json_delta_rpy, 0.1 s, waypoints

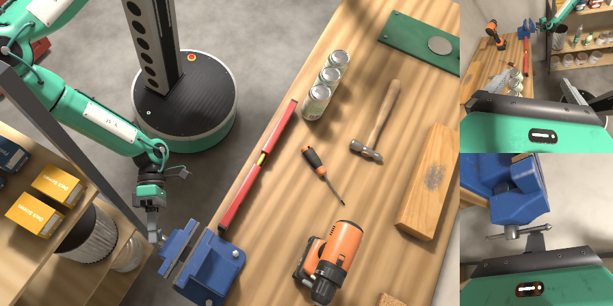R 463 -775 94, 57 -81 -16, 1 -18 98, 0. L 494 9 367, 0 -85 -53, -95 16 -25, 110. Camera 656 -833 937, -16 37 -91, 87 49 5

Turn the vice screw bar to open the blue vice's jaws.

{"right": {"position": {"x": 4.6, "y": 32.5, "z": -6.3}, "rotation": {"roll": -0.1, "pitch": -0.7, "yaw": 1.5}}, "left": {"position": {"x": 0.5, "y": 0.8, "z": -0.5}, "rotation": {"roll": -0.1, "pitch": 0.0, "yaw": 0.0}}}
